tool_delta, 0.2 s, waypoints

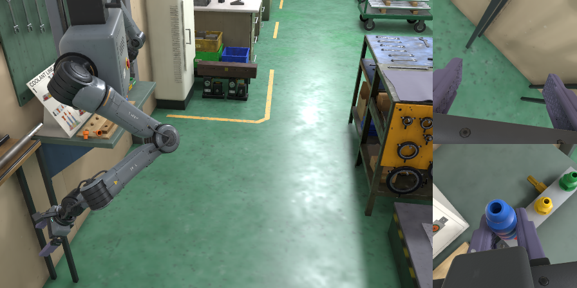R -534 857 2076, -48 73 49, 69 -3 72, 27. L -573 973 966, -67 74 0, -35 -32 88, 94. Base. Camera 1791, 0 53 85, 100 1 0

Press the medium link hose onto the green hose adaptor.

R518551527484505516474 L500500500 B500500500
